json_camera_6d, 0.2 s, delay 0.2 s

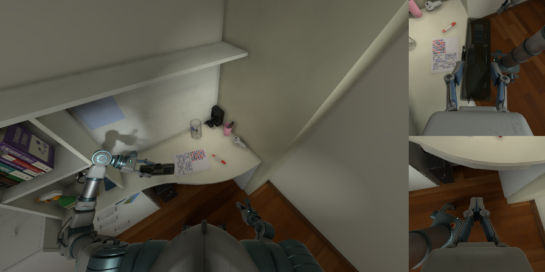R 210 422 831, -30 -4 95, 91 -32 27, 0. L -284 176 715, 74 38 55, 9 76 -64, 56. Base. Head 0 50. Camera 1029, 0 -64 -77
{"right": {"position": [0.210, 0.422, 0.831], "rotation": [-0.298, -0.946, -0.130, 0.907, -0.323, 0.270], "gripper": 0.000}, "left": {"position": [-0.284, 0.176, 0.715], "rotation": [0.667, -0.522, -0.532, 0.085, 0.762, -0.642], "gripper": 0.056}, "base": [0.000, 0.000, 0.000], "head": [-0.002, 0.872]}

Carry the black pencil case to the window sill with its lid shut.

{"right": {"position": [0.208, 0.422, 0.830], "rotation": [-0.298, -0.945, -0.132, 0.907, -0.324, 0.269], "gripper": 0.000}, "left": {"position": [-0.286, 0.177, 0.714], "rotation": [0.664, -0.523, -0.534, 0.085, 0.763, -0.641], "gripper": 0.052}, "base": [-0.056, 0.095, 0.217], "head": [0.001, 0.872]}
